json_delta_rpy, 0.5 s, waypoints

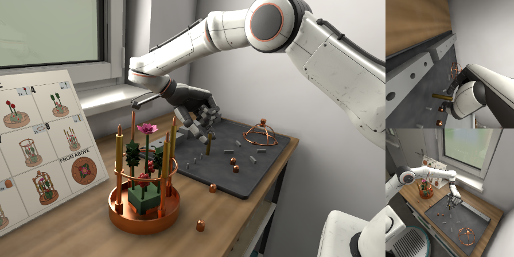R 573 -269 70, -71 0 -71, -1 -100 0, 12, tips 22 42 177, 22 90 178, 9 62 105, -14 57 94, -30 56 84. Base. Camera 228 486 412, 44 -82 -36, -86 -50 11

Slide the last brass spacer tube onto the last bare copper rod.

{"arm": {"position": {"x": -1.9, "y": -0.7, "z": -0.8}, "rotation": {"roll": 0.5, "pitch": 0.3, "yaw": 0.0}, "grip": 0.00, "thumb": {"thumb_x": 0.1, "thumb_y": 11.0, "thumb_z": 0.1}, "index": {"index_x": 1.0, "index_y": -11.3, "index_z": 0.2}, "middle": {"middle_x": -0.1, "middle_y": 0.1, "middle_z": 0.2}, "ring": {"ring_x": -0.1, "ring_y": 0.0, "ring_z": 0.1}, "little": {"little_x": 1.1, "little_y": 0.0, "little_z": -0.2}}, "base": {"forward": 0.1, "left": -0.2, "turn_left": 0.0}}
